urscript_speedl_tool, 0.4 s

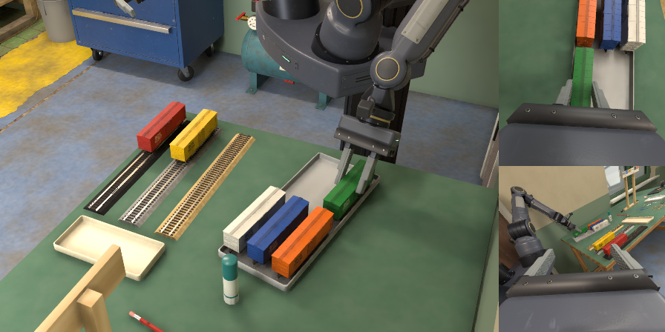R -242 548 1361, 57 9 -82, -80 29 -52, 110. L 186 719 862, -32 84 -45, -81 0 58, 35. Camera 767, -1 62 79, 100 1 0

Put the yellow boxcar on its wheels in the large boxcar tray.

speedl(in_tool([0.000, 0.000, 0.001, 0.00, 0.00, 0.00]), a=5) # right
rq_move(0) # right
speedl(in_tool([-0.001, -0.001, -0.001, -0.01, 0.00, 0.01]), a=5) # left
rq_move(140) # left
